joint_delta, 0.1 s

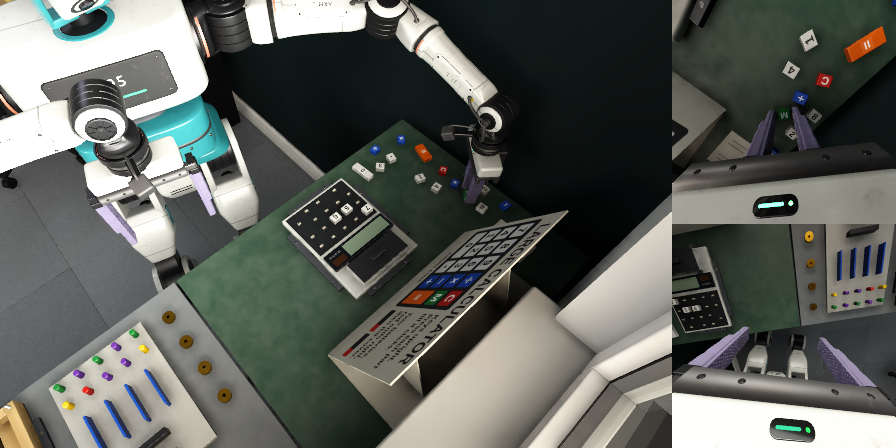R joints 111 12 -86 97 -69 95 -93, 373 8 254, 0 0 -100, 0 -100 0, 128. L joints 93 74 -114 58 -77 72 -132, 421 643 18, 1 0 -100, -92 40 -1, 31. Torso joints 293. Base. Camera 874 121 905, -49 19 -85, 41 91 -3

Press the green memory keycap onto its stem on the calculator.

L500500500500500500500469 B500500500
